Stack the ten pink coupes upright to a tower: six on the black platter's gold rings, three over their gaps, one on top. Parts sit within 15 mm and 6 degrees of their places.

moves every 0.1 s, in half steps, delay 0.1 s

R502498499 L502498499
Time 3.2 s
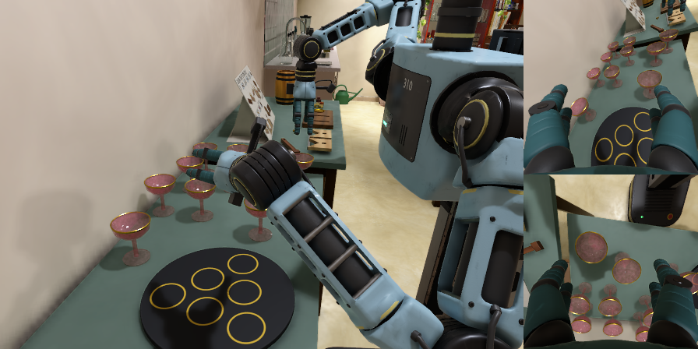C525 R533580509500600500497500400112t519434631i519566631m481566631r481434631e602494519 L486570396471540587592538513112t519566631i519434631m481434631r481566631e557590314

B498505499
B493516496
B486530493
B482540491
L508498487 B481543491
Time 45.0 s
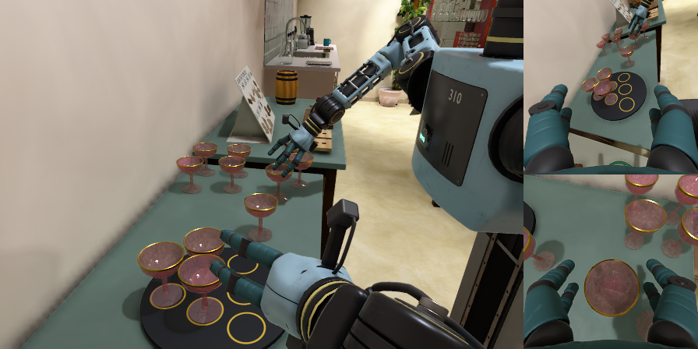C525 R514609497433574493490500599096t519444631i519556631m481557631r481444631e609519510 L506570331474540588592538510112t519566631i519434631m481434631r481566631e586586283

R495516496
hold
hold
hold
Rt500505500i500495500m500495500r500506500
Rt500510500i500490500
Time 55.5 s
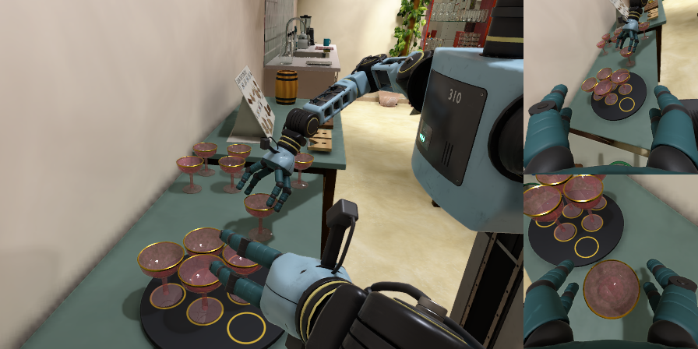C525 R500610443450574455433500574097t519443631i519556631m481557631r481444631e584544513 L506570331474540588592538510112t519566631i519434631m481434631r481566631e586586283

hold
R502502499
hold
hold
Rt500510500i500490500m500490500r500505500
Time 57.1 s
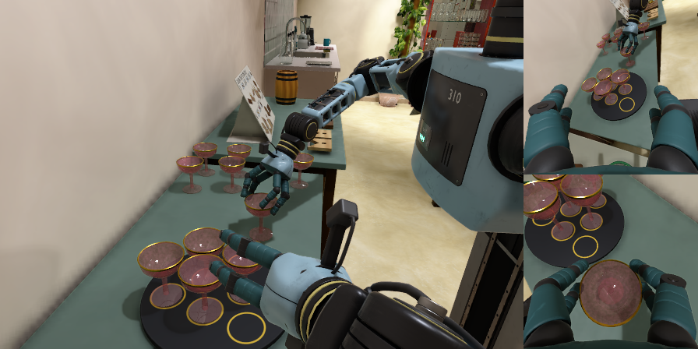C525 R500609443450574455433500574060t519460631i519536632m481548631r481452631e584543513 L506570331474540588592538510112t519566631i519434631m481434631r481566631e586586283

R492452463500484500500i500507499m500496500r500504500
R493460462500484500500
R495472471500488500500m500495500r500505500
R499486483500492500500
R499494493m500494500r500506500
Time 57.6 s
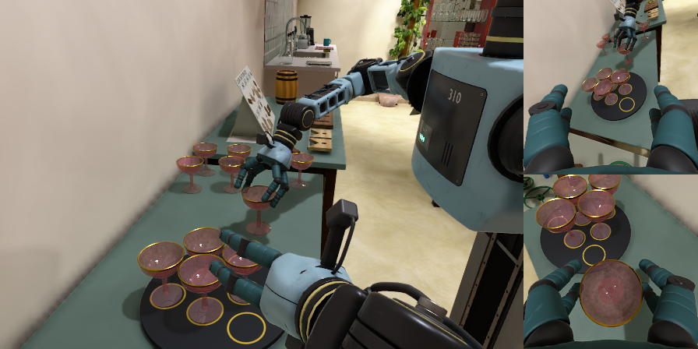C525 R498602437454574451427500568076t519454631i519546631m481549631r481452631e581545512 L506570331474540588592538510112t519566631i519434631m481434631r481566631e586586283

hold
Rm500493500
R502498499m500493501r500506500
Rm500492501
Rr500507501
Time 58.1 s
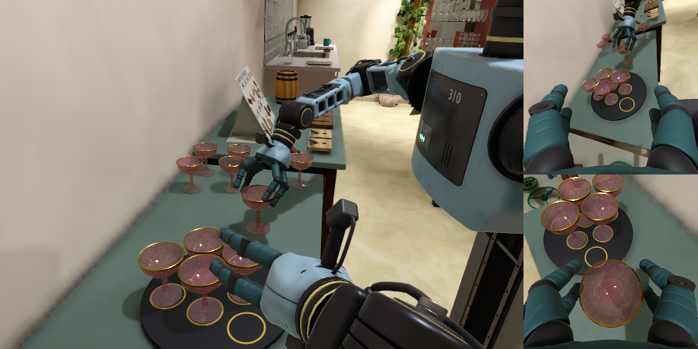C525 R498602436455574451426500567076t519454631i519546631m481549631r481452631e580545512 L506570331474540588592538510112t519566631i519434631m481434631r481566631e586586283

Rm500491501
R502498499
R497498487500496500500r500508501
R492494471500490500500m500491500
R484492444500480500500r500509501e449528484
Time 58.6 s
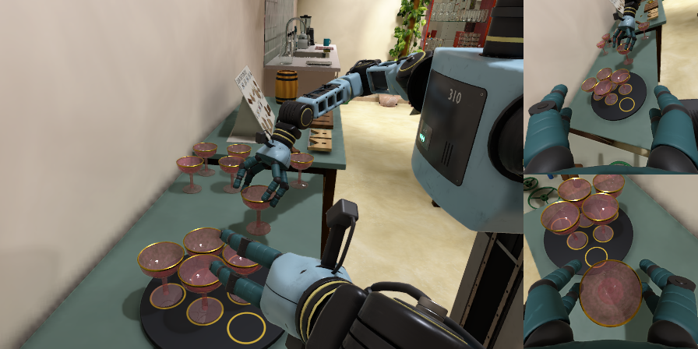C525 R498601435455574450425500567077t519454631i519546631m481548631r481452631e579546512 L506570331474540588592538510112t519566631i519434631m481434631r481566631e586586283

R479492423500470500500m500490500e429536474
R476496407500464500500r500510500
R477500404500462500500m500490500
R481506416500468500500m500489500r500511500
R486512433500476500500
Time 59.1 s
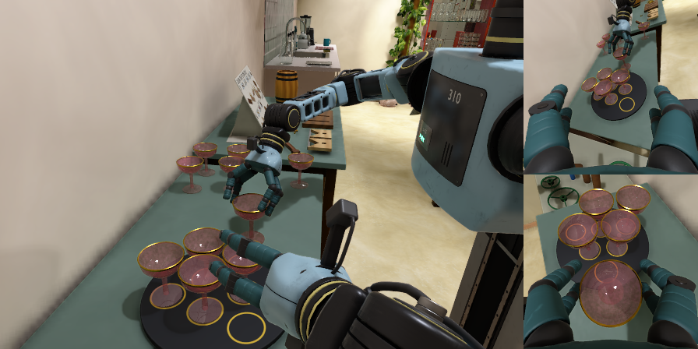C525 R493601419468575442413500549077t519454631i519546631m481548631r481452631e563554505 L505570331474540588592538510112t519566631i519434631m481434631r481566631e586586283

R488518451500484500500
R489522466r500511501
R491526479m500488501
R496530488
R499526493m500487500r500512500
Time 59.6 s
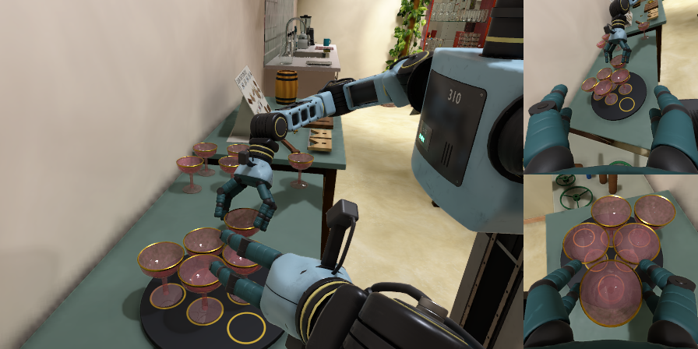C525 R491605410473575439409501541077t519454631i519546631m481548631r481452631e557559500 L506570331474540588592538510112t519566631i519434631m481434631r481566631e586586283

R500520497
Rm500486500
Rr500512500
Rr500513501
Rm500486500
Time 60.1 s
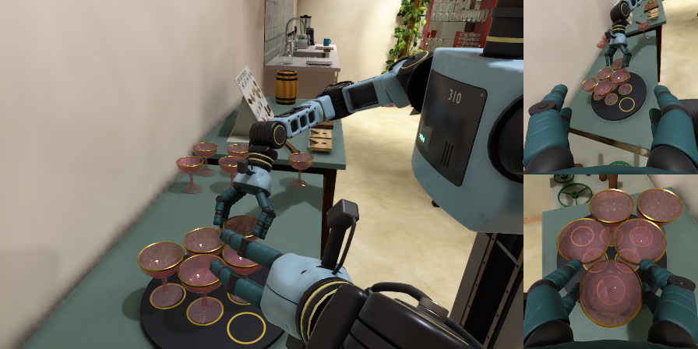C525 R490608409473575439409500541077t519454631i519546631m481547631r481452631e557560499 L506570331474540588592538510112t519566631i519434631m481434631r481566631e586586283

hold
Rm500485500
Rt500490500i500510500m500497502r500503502
Rm500498502r500502502
Rm500500502r500500502
Rm500501502r500500502
Rm500502501r500499501
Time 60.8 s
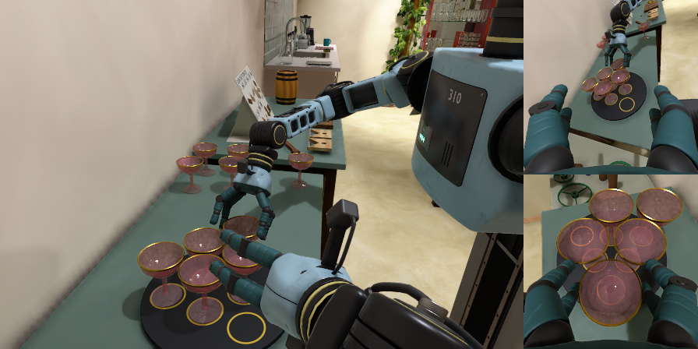C525 R490608410473575439409500541095t519444631i519555631m481549633r481450633e557560499 L506570331474540588592538510112t519566631i519434631m481434631r481566631e586586283

Rm500504500r500498500
Rm500506499r500496499
Rm500506498r500495498
Rr500495498
hold
